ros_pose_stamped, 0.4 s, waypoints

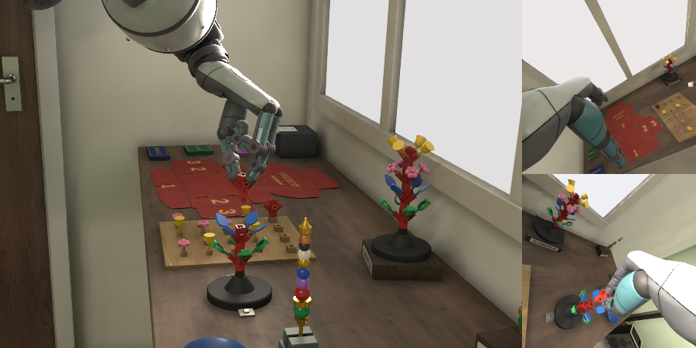R 690 -239 194, -16 -30 -94, 72 -69 10, 0, tips 21 42 153, 24 70 155, 9 55 79. L 610 251 537, 0 0 -100, -100 0 0, 119, tips 22 14 152, 30 -130 154, 6 -130 154. Camera 481 -1182 463, 23 93 -27, 97 -24 2
right_pose: {position: {x: 0.6896, y: -0.2389, z: 0.1944}, orientation: {x: 0.909, y: 0.380, z: -0.133, w: 0.112}}
right_gripper: {position: 0.0000}
right_thumb: {thumb_x: 0.0213, thumb_y: 0.0420, thumb_z: 0.1529}
right_index: {index_x: 0.0245, index_y: 0.0699, index_z: 0.1551}
right_middle: {middle_x: 0.0089, middle_y: 0.0547, middle_z: 0.0790}
left_pose: {position: {x: 0.6105, y: 0.2514, z: 0.5371}, orientation: {x: 0.707, y: -0.707, z: 0.001, w: 0.001}}
left_gripper: {position: 0.1190}
left_thumb: {thumb_x: 0.0215, thumb_y: 0.0136, thumb_z: 0.1519}
left_index: {index_x: 0.0299, index_y: -0.1296, index_z: 0.1536}
left_middle: {middle_x: 0.0058, middle_y: -0.1301, middle_z: 0.1545}

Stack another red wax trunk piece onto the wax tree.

right_pose: {position: {x: 0.6822, y: -0.2555, z: 0.1805}, orientation: {x: 0.932, y: 0.315, z: -0.146, w: 0.102}}
right_gripper: {position: 0.0005}
right_thumb: {thumb_x: 0.0221, thumb_y: 0.0518, thumb_z: 0.1501}
right_index: {index_x: 0.0262, index_y: 0.0582, index_z: 0.1508}
right_middle: {middle_x: 0.0089, middle_y: 0.0547, middle_z: 0.0788}
left_pose: {position: {x: 0.6106, y: 0.2513, z: 0.5371}, orientation: {x: 0.707, y: -0.707, z: 0.001, w: 0.001}}
